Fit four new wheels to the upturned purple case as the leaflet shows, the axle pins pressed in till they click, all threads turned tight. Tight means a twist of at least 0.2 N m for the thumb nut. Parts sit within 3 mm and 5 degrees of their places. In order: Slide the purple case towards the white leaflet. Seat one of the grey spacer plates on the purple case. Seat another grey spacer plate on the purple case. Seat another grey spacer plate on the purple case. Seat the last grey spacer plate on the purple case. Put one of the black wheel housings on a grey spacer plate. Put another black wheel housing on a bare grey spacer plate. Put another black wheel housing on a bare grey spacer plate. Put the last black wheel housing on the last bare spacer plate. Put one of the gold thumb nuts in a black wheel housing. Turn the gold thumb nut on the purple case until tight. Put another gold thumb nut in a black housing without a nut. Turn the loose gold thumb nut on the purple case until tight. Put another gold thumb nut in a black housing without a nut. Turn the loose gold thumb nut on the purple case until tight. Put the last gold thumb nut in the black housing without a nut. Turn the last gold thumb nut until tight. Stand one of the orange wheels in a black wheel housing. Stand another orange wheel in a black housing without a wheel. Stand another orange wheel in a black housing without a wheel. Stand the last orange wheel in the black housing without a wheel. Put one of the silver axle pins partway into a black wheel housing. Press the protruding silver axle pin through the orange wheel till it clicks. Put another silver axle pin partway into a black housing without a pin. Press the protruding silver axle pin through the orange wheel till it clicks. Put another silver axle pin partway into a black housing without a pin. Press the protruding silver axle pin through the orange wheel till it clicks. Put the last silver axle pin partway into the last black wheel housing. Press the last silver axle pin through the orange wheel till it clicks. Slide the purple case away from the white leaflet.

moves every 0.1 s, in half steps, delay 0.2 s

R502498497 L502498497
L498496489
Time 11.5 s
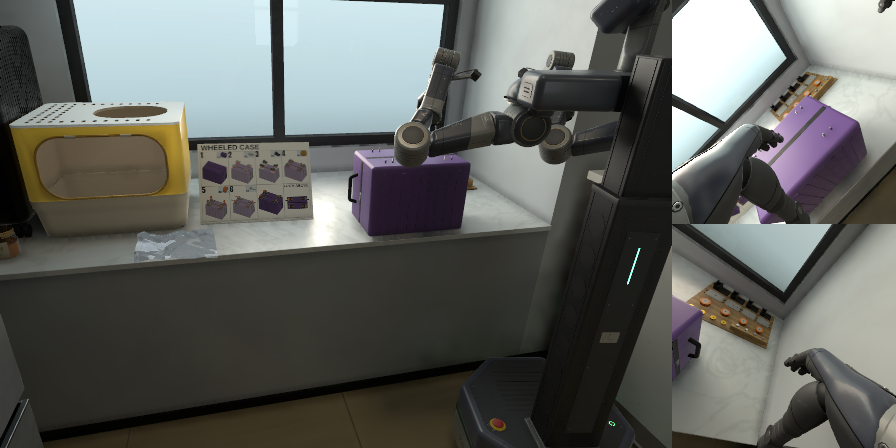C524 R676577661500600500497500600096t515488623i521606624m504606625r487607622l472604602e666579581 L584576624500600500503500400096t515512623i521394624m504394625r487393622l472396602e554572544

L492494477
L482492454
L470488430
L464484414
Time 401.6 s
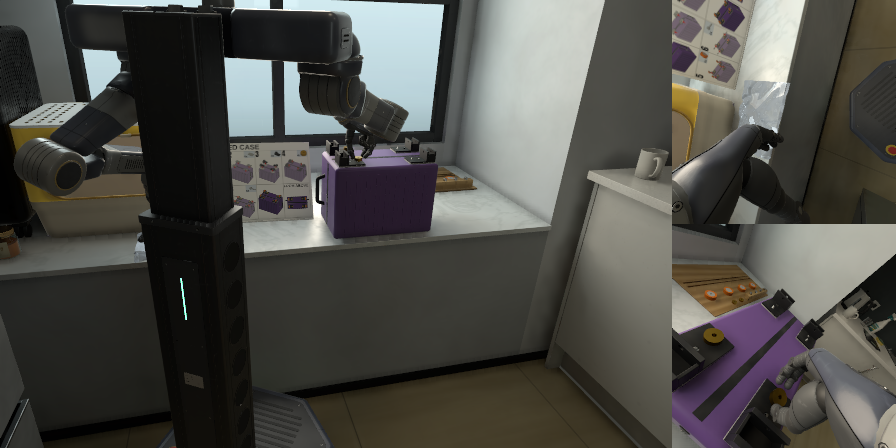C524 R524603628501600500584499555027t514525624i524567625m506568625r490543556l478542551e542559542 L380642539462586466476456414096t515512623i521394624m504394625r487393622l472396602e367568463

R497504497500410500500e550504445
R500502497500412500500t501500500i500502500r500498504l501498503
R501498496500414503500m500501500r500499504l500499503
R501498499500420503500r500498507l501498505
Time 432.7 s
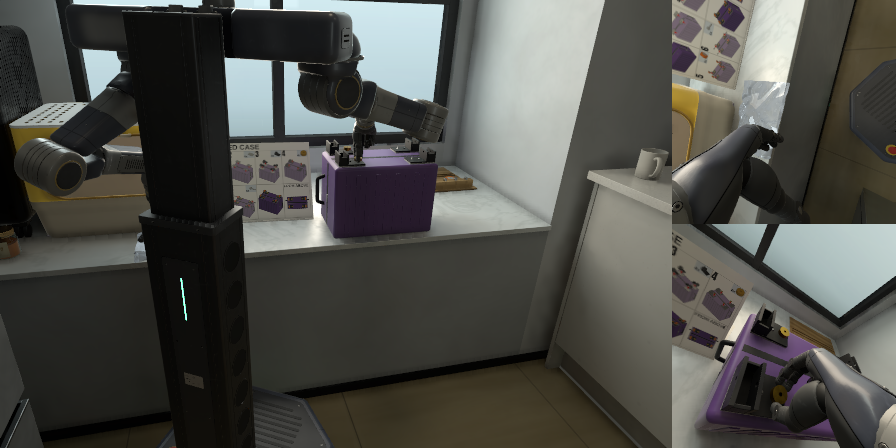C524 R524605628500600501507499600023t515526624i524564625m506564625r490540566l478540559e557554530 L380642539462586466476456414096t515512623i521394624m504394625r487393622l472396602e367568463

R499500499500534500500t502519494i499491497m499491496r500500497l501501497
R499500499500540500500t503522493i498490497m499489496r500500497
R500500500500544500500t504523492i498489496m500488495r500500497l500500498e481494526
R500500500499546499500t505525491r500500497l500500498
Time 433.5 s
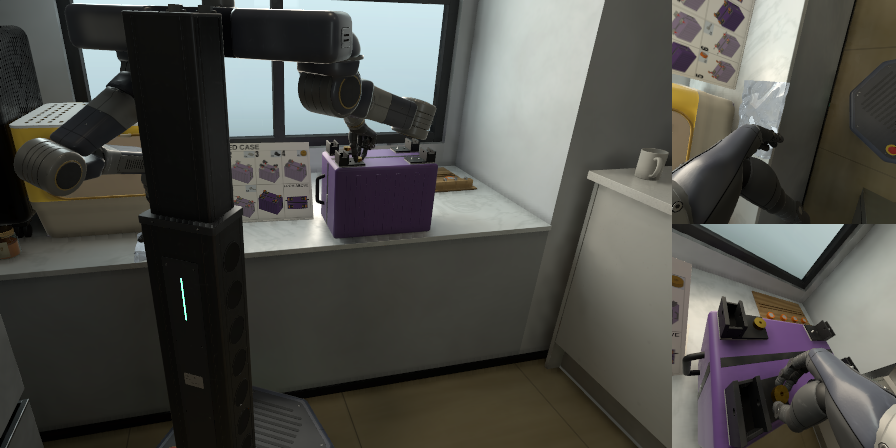C524 R524605628501600501557499582018t512530624i524562624m506563624r490540559l479540554e549554538 L380642539462586466476456414096t515512623i521394624m504394625r487393622l472396602e367568463

R501500499500504500500t509533486m499484493l500501498
Rt509530487i498487495m499484493r499501499
Rt509528489i498489496m499486494r499501499
Rt507520493i498492497m500490496r500501499
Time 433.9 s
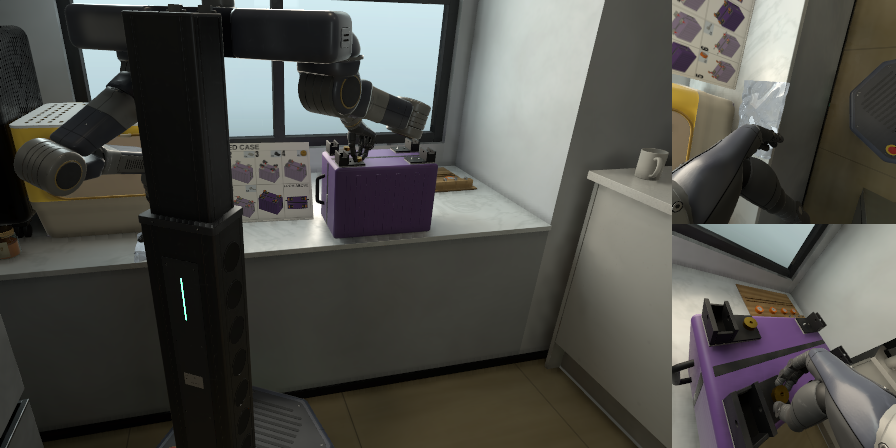C524 R524605628501600501563499577017t512530624i524562625m506563625r490541557l478542551e548554539 L380642539462586466476456414096t515512623i521394624m504394625r487393622l472396602e367568463

R501498499t502507498i499497499m500496498r501500500
R501498499500498500500t499499500i500501500m500501500
R501496499500496500500t499498500i500502500m500502500r500499501
R500494497500490500500t500498500i500503500m500503500
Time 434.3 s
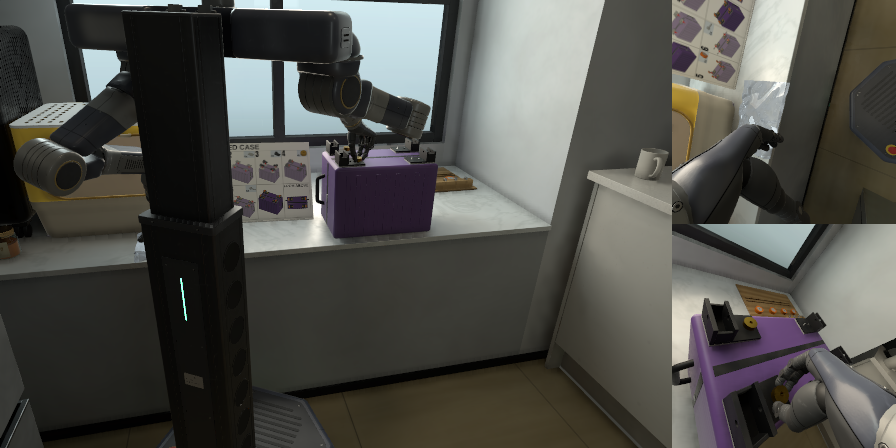C524 R524605628501600501563499578019t512529624i524563625m506563625r491542556l478542551e549554539 L380642539462586466476456414096t515512623i521394624m504394625r487393622l472396602e367568463

R500494497500474500500t500497500i500504500m500504500
R500496497500456500500m500503500e528494474
R500498497500440500500t501498500i500501500r500500502l500499502
R500498497501434501500t502499500i500501500r500499504
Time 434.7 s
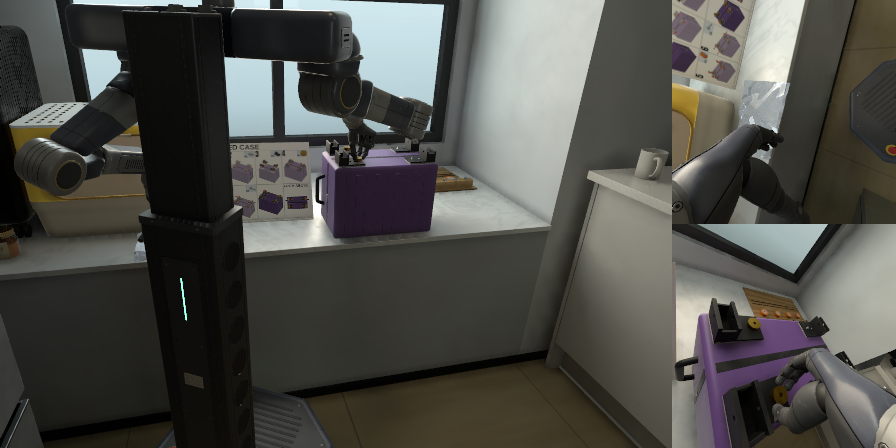C524 R524605628501600501551499586027t512525624i524566625m505567625r490541557l478542551e552554535 L380642539462586466476456414096t515512623i521394624m504394625r487393622l472396602e367568463

R500496497501448501500t502500500m501501500l501498505
R500496497500466500500t502501500r500500506l500499503
R500498497500484500500r499501504
Ri500501500r499501503l501498503
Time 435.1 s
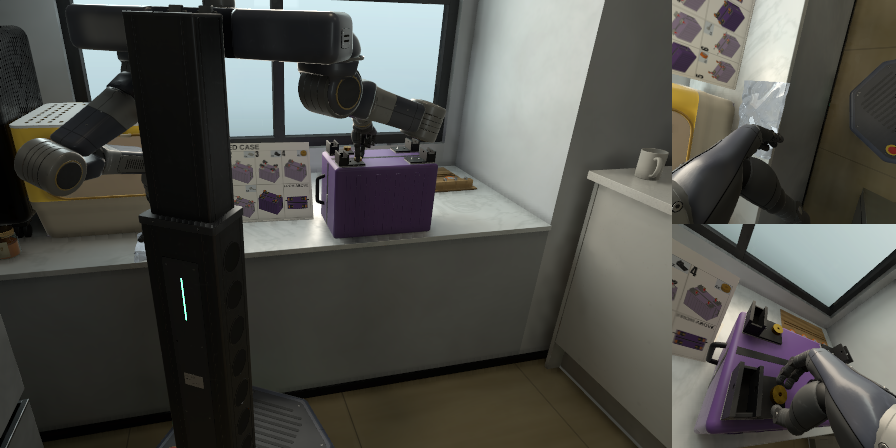C524 R524604627501600501512499599029t513524624i524568625m506569625r491540561l479540555e557554530 L380642539462586466476456414096t515512623i521394624m504394625r487393622l472396602e367568463

Rr500500502
Rl501499503
Rt501503500i500498500m500496500
R499500499t501504500i500497500l500501501
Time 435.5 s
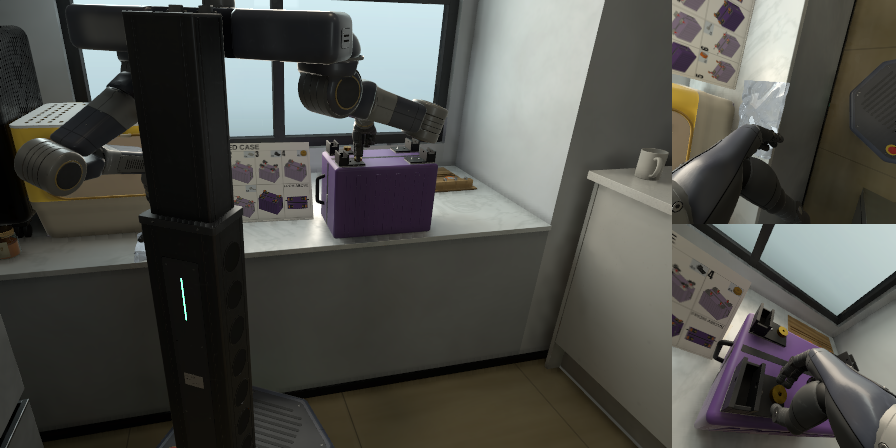C524 R524604627500600501508499600029t514525624i524569625m506569625r490540566l479538558e557554530 L380642539462586466476456414096t515512623i521394624m504394625r487393622l472396602e367568463

Rm500496500
R499502499500502500500t500503500i500497500m500495500e501494501
R499504499500504500500t500498500i500497500
R499504499500508500500m500501500
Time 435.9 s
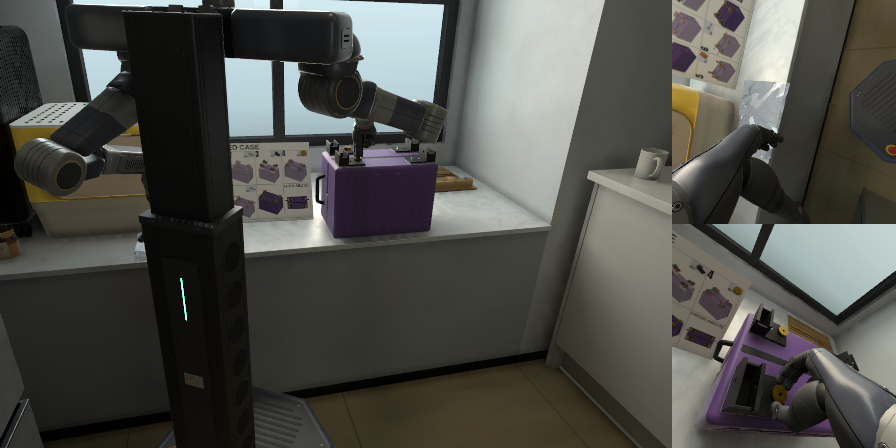C524 R524605627500600501509499600022t515528624i524566625m506565625r490540566l479539559e557554530 L380642539462586466476456414096t515512623i521394624m504394625r487393622l472396602e367568463

R500504497500514500500t501500500i500501500m500499499
R500502497500526500500t501514497i499496499m499493497r500500499l500500499
R499500499500536500500t502525492i498490497m499487495r500500497l500500497
R497498497500542500500t502522493m499489496
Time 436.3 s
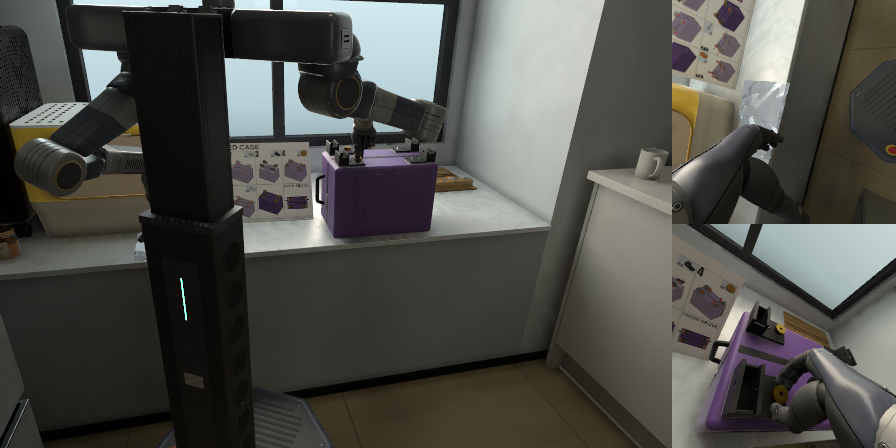C524 R524606628500600501520499598021t515528624i524565625m506564625r490540566l479539559e556554531 L380642539462586466476456414096t515512623i521394624m504394625r487393622l472396602e367568463

R499498499500544500500t504524492i498490497m500488495r500500497l501500497e479498524
R497498500500544500500t506525491i498488496m500487494r500500497l501501498
R499498499501544499500t509529489i498487496m500485493r500500497l501501498
R499498499500536500500t510532486i498486495m499483492r500500497l500500498
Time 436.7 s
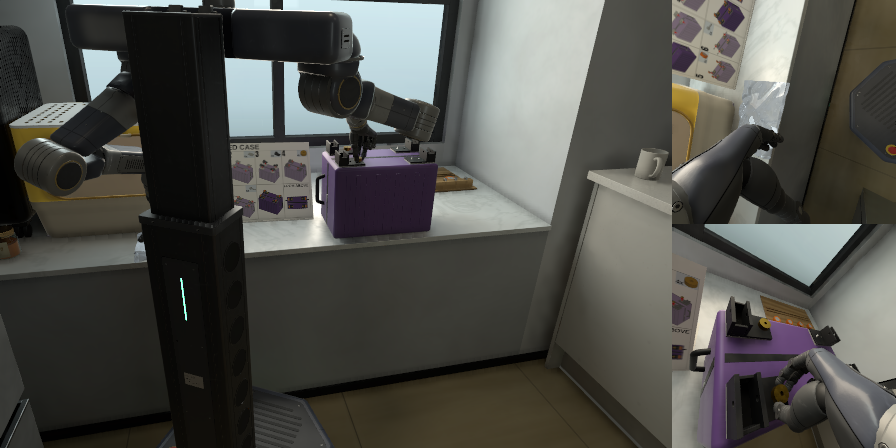C524 R524606628500600501550499586018t510530623i524563625m506563625r490540562l479539555e551554536 L380642539462586466476456414096t515512623i521394624m504394625r487393622l472396602e367567463

R500498500499524499500t511533486m499482492r500500497l500500498
R500498500499512499500l500500498
Rt511531487i497488495m498483492r500501498l500501498
Rt512529488i497489496
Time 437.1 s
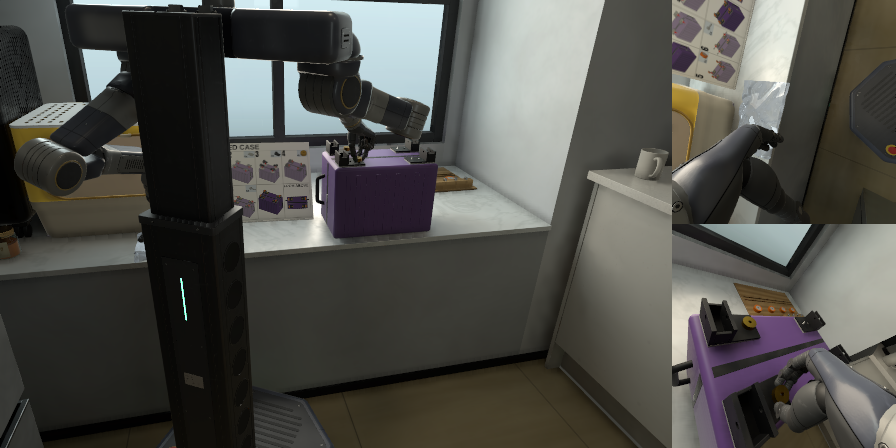C524 R524606628501600501566499575017t510530623i524561624m508563625r491540558l479540553e548554540 L380642539462586466476456414096t515512623i521394624m504394625r487393622l472396602e367568463

Rt512527490i497491497m499485493r499501499l500501499
Rt509520494i498493498m501490496
Rt501507498i500497499m501497499r500499500
R500496497t497500500i501500500m499501500r501500500l500499500
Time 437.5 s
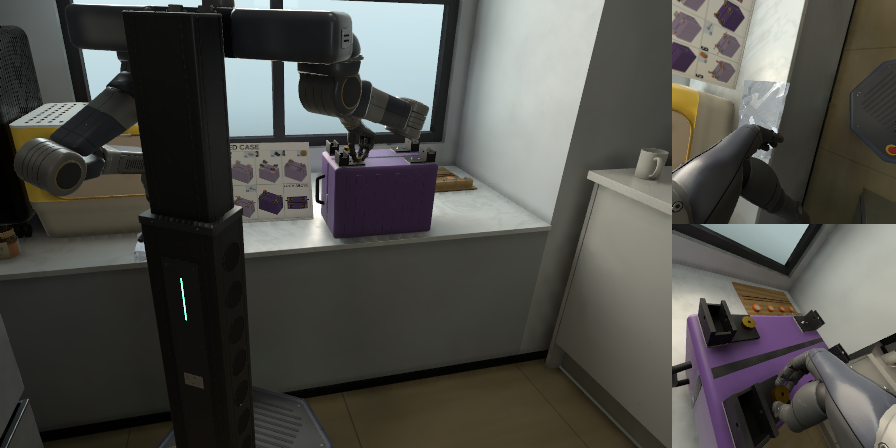C524 R524606628501600500566499575018t513529624i523562625m506563625r490541557l479541551e547554540 L380642539462586466476456414096t515512623i521394624m504394625r487393622l472396602e367568463

R500494497500496500500t497499500i500502500m499502500
R501494499500490500500t499498500i500503500m499503500e510494493
R500494497501472501500t499497499i500504500m500503500e522492483
R501496496501454501500i500502500m500503500
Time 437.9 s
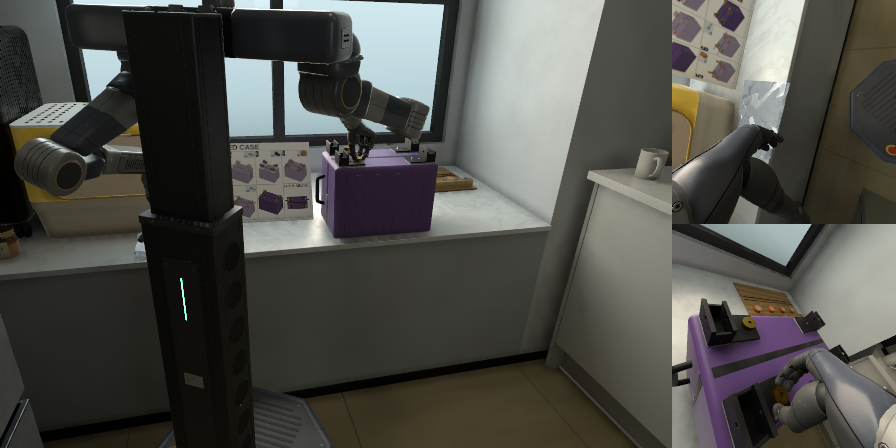C524 R524605628501600500563499578023t511526624i524564625m505565625r491541557l478540551e548554539 L380642539462586466476456414096t515512623i521394624m504394625r487393622l472396602e367568463

R501496496500442500500t500498500r500500501l500500501
R500498497500436500500t502499500i500501500m501501500r499500504
R500498497501448501500t503500501r499499503l501499505e522496474
R500498497501466501500t503501501i500502501r499499506l501499504
